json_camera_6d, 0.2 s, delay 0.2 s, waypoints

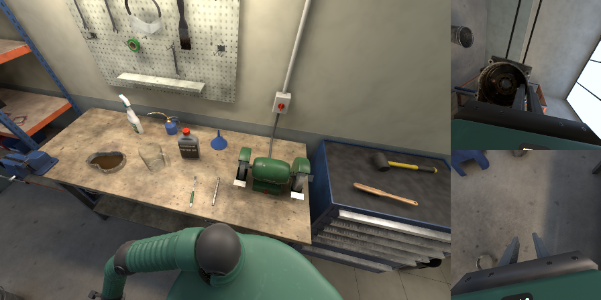R -532 731 884, -36 66 66, -14 -74 66, 34. L -529 563 297, -91 -33 24, 3 -64 -77, 8. Base. Head -86 48. Camera 1569, 0 -67 -74
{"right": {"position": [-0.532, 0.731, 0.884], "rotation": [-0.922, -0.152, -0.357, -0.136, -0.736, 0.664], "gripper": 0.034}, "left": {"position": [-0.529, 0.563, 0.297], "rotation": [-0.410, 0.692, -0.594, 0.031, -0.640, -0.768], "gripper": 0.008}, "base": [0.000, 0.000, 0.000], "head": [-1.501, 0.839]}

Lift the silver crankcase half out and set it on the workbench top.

{"right": {"position": [-0.531, 0.731, 0.883], "rotation": [-0.923, -0.148, -0.356, -0.135, -0.740, 0.659], "gripper": 0.034}, "left": {"position": [-0.528, 0.561, 0.294], "rotation": [-0.404, 0.708, -0.579, 0.035, -0.620, -0.784], "gripper": 0.000}, "base": [-0.007, 0.002, -0.158], "head": [-1.493, 0.841]}
